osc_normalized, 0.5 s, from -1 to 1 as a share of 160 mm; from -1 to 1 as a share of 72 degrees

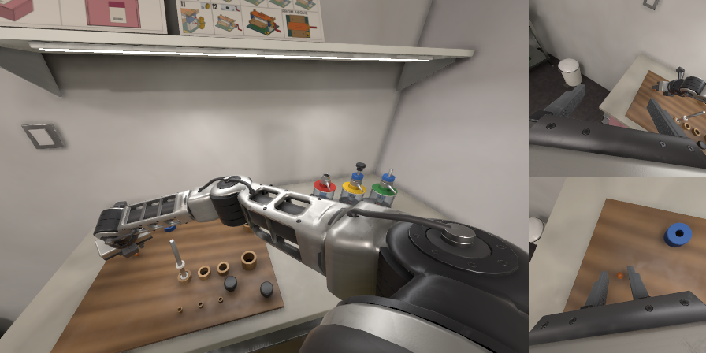R 661 -69 905, 52 -4 -85, -7 -100 0, 34. L 450 247 1169, 82 -17 -54, -20 -98 1, 110. Base. Head -48 29. Camera 101 -67 1368, 59 -65 -48, -74 -67 0

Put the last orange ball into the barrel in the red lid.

[0.006, -0.007, -0.096, 0.000, 0.000, 0.000, 0.39, 0.000, 0.000, 0.000, 0.000, 0.000, 0.000, -1.00, 0.000, 0.000, 0.000, 0.000, 0.000]
